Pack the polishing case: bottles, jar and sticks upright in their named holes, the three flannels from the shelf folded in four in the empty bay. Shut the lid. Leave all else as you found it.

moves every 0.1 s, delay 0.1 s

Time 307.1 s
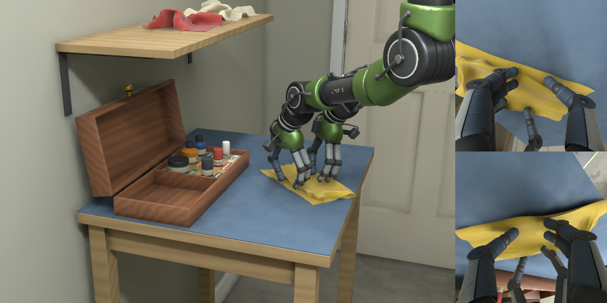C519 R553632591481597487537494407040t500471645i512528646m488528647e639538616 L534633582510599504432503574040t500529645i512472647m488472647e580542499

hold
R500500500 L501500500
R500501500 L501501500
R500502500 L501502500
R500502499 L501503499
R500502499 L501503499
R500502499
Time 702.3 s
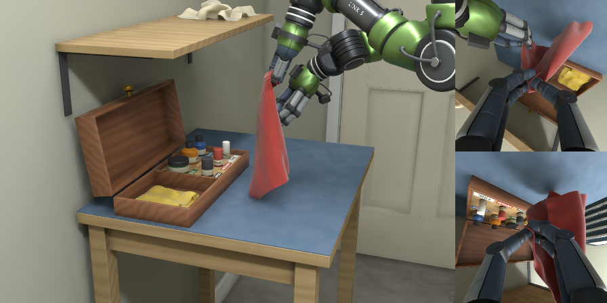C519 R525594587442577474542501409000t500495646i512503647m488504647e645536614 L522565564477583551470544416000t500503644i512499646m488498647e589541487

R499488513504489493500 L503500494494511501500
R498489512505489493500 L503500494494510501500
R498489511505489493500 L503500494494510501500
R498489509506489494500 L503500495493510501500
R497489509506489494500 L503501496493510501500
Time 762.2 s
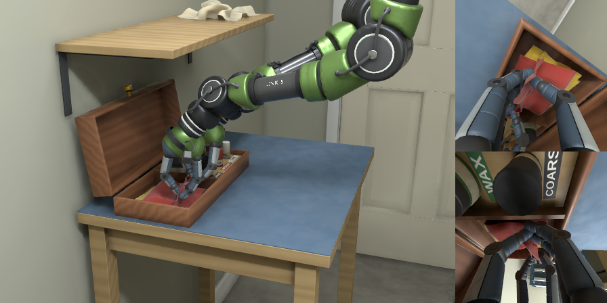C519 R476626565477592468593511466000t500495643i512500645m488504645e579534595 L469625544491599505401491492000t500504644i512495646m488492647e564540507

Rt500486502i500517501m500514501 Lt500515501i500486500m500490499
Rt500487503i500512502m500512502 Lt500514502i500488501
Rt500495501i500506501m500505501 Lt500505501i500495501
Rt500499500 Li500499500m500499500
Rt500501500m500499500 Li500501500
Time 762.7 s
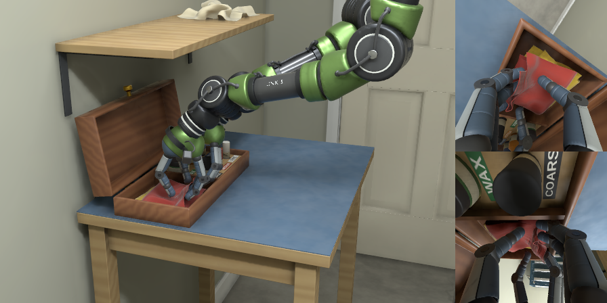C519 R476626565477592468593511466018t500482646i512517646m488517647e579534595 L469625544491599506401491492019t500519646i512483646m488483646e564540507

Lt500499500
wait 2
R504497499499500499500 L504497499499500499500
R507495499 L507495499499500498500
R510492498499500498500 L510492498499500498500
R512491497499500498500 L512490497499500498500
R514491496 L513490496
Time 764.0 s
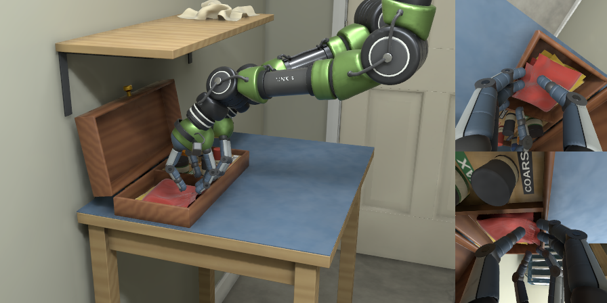C519 R483621563480592466594507465018t500482646i512517647m488517647e588537596 L475620543494600504400494492019t500518646i512483646m488483646e570541504

hold
hold
R508490501503500500500t500492500i500508500m500508500 L507490497500500501500t500508500i500492500m500492501
R516481503506501500500t500483500i500517500m500517500 L513481495500500502500t500517500i500483500m500483501
R525470506509501501500t500477500i500524500m500524500 L522470495501501504500t500524500i500476500m500476500
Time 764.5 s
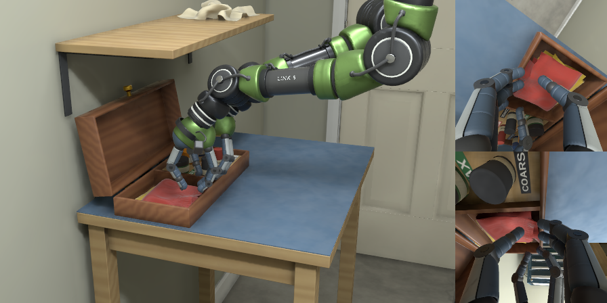C519 R484618564480593469593508465032t500474646i512524647m488524647e591538597 L477617542493600504401494492033t500526646i512476647m488476647e573541502

R532465510510502501500t500475500i500526500m500526500 L529464498502503505500t500525500i500474500m500474500
R535463516510503503500 L534462504503506507500i500482500
R536465522509503504500 L536463510504508508500t500509499
R536468526508504505500 L537465514505509509500
R536469528507504505500 L537466516505509510500
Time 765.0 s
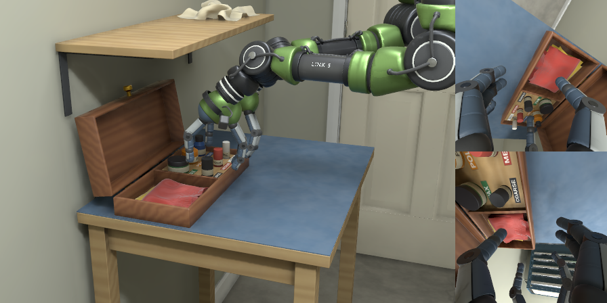C519 R498604571475595483591518463082t500450646i512549647m488549647e610542602 L490602544483598510401483500082t500550646i512451647m488451647e590541493

R536469528507504506500 L536467518505509510500
R535468528508504506500 L534466519504509510500
R533467528508503507500 L530464521504508510500
R529465529507503508500 L525462524504506511500
R524462530506503509500 L521460526504504511500
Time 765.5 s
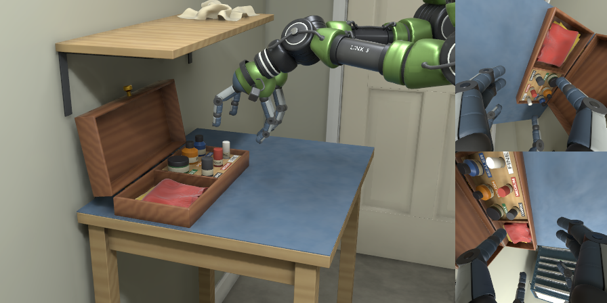C519 R512589584465593494587531461083t500450646i512549647m488549647e629541609 L504586553470594518406468510083t500551645i512451647m488450647e598538481

R520460531505503510500 L517459528503503511500
R517459531505502510500 L515459528503503512500
R516458530505502511500 L515459528503503512500
R515457530505502511500 L514459528503503512500
R515457529504502511500 L513458528503502512500
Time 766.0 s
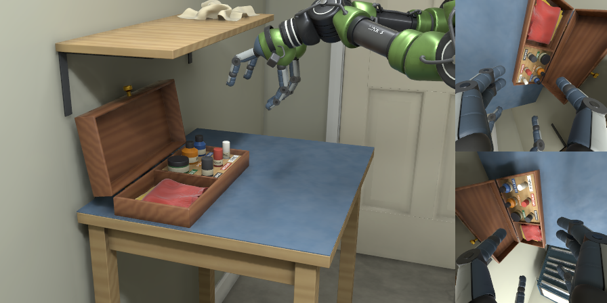C519 R520572598450587502580546461083t500450646i512549647m488549647e645537612 L510568565455586524414451512083t500551645i512451647m488450647e594538476

R512456528504502512500 L509457527503502512500
R507455527505501512500 L504457527504501511500
R500453524505501513500 L499456526504501511500
R495452522505501513500 L496456526504500511500
R491452520505500513500 L493457525504500511500
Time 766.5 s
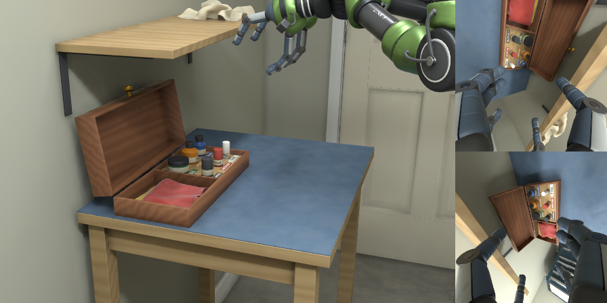C519 R521551609436576508569562463083t500450646i512549647m488549647e654533609 L511549577441576528424436511083t500551645i512451647m488450647e587540481

R488453520504500512500 L490458525504500511500
R483458518503500510500 L485463522503500509500
R478465516502500507500 L481468519502500506500
R476475513502500504500 L478477514
R478483510 L480484510
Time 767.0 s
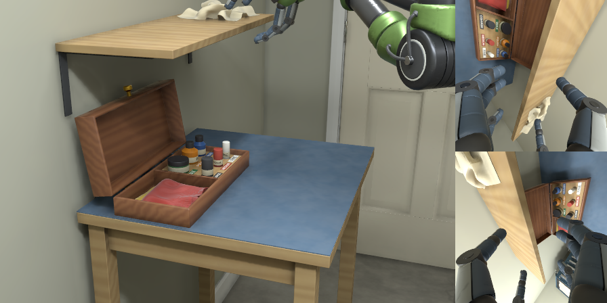C519 R513534617426567511560572466083t500450646i512549647m488549647e647536603 L504534587433567531431428508083t500551645i512451647m488450647e582542493

R486491505 L486492505500500501500
R494496502
hold
hold
hold
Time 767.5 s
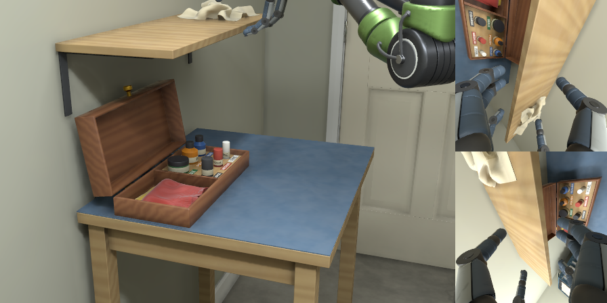C519 R510532618426566512560573466083t500450646i512549647m488549647e643538602 L500532588432567531432427508083t500551645i512451647m488450647e581542497

hold
hold
hold
R500500498 L500500499
R500500498
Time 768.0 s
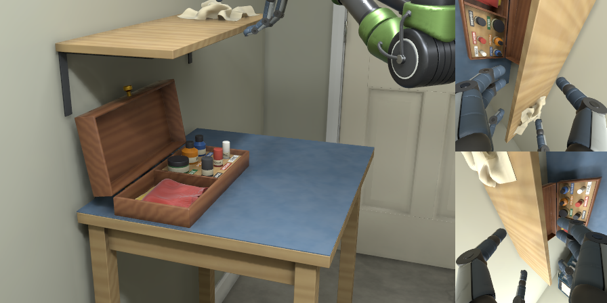C519 R509532618426566512560573466083t500450646i512549647m488549647e642538602 L500532588432567531432427508083t500551645i512451647m488450647e581542496

hold
hold
hold
B498494500
B494483500
B491470500
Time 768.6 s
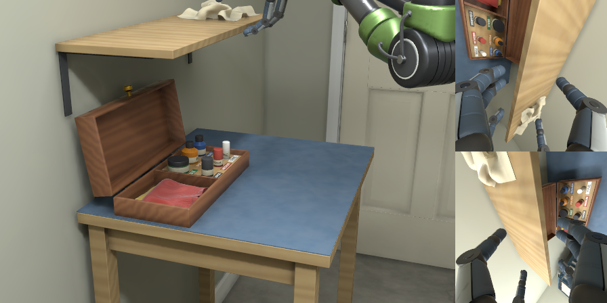C519 R510533619426566512560573466083t500450646i512549647m488549647e644538605 L500532589432567531432427508083t500551645i512451647m488450647e583542499

B488460499
B484451499
B482446499
B482443500
B482443500
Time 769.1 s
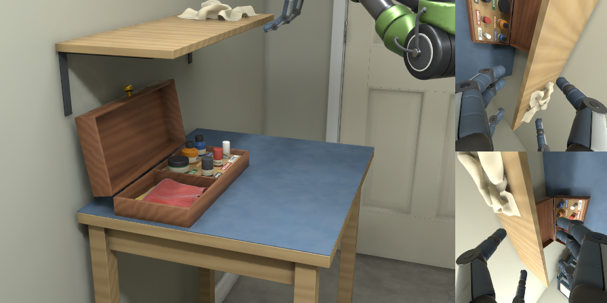C519 R526533642426566512560573466083t500450646i512549647m488549647e661538628 L517532612432567531432427509083t500551645i512451647m488450647e600542522

B483446499
B485452499
B487459500
B490468500
B493479499
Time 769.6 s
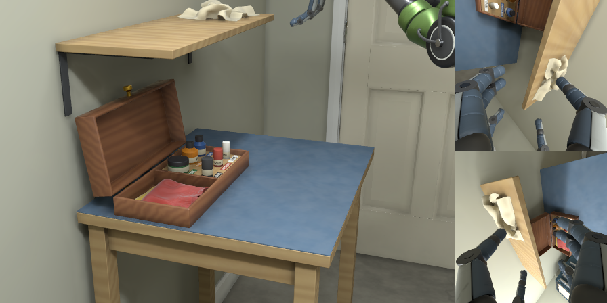C519 R543533665426566512560573466083t500450646i512549647m488549647e676538649 L534532635432567531432427509083t500551645i512451647m488450647e615542543

B497491500
hold
hold
hold
hold
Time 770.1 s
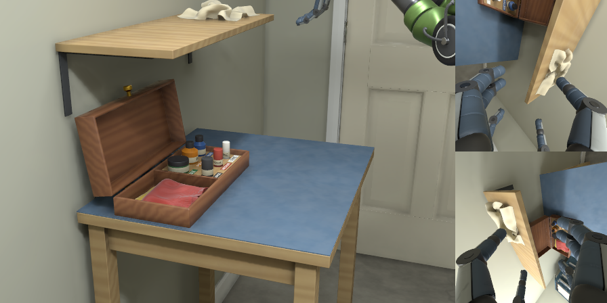C519 R544532666426566512560573466083t500450646i512549647m488549647e678538651 L535532636432567531432427508083t500551645i512451647m488450647e616542545

hold
hold
hold
hold
hold
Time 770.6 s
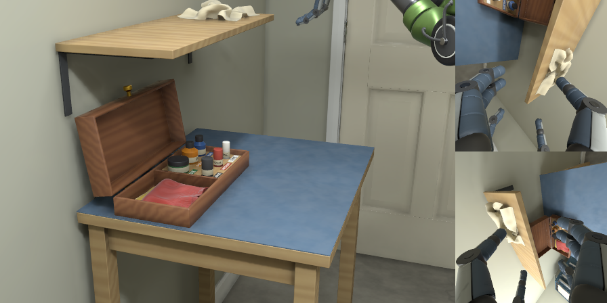C519 R545533668426566512560573466083t500450646i512549647m488549647e678538651 L536532638432567531432427509083t500551645i512451647m488450647e616542545

R494502499 L493504500
R488506502 L485508503
R480510505 L476513506
R475513507 L470516508
R472513507 L466517508501499500500
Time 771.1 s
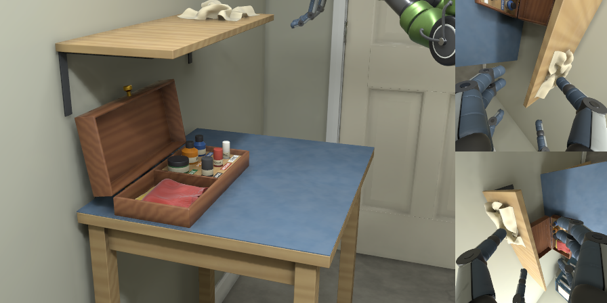C519 R540535668426566512560573466083t500450646i512549647m488549647e672539651 L530535638432567531432427509083t500551645i512451647m488450647e615542548

R471513507 L465517508
R470512507 L464516508
R471511508 L464514509
R473509508 L466512510
R476508508 L470510509
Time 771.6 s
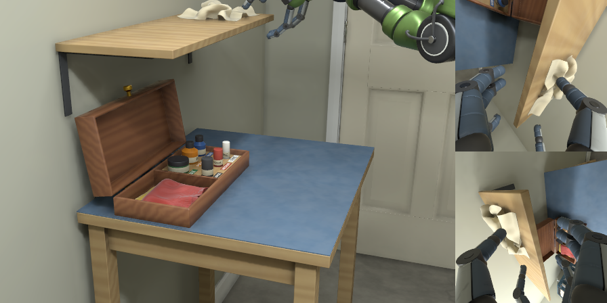C519 R527541672426566512560573466083t500450646i512549647m488549647e660541651 L514543643432567531432427507083t500551645i512451647m488450647e610541556

R480508506 L475508508
R485507504 L481506506
R492504502 L489503503
hold
hold
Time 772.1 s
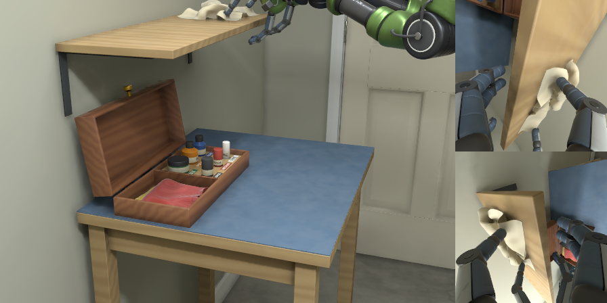C519 R519544674426566512560573466083t500450646i512549647m488549647e654542652 L504546646432567531432427507083t500551645i512451647m488450647e606540560

hold
hold
hold
hold
L501499500
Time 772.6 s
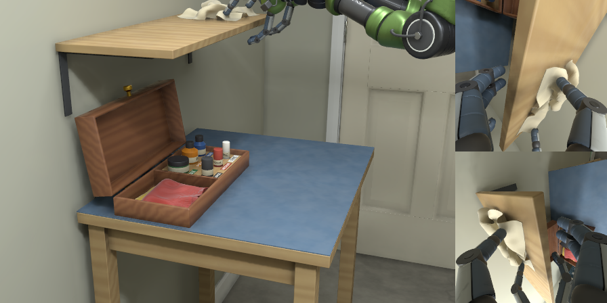C519 R519544674426566512560573466083t500450646i512549647m488549647e654542652 L504546646432567531432427507083t500551645i512451647m488450647e606540560

L502499500
hold
hold
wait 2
R501501499 L501500499
R501503499 L501502499
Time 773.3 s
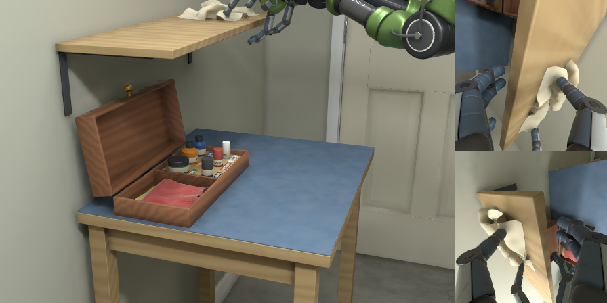C519 R519544674426566512560573466083t500450646i512549647m488549647e654542652 L504546646432567531432427507083t500551645i512451647m488450647e606540560

R502505499 L502503499
R503506499 L503504499
R504506500 L503504499
R504507500 L503504499
R504507500 L502504499
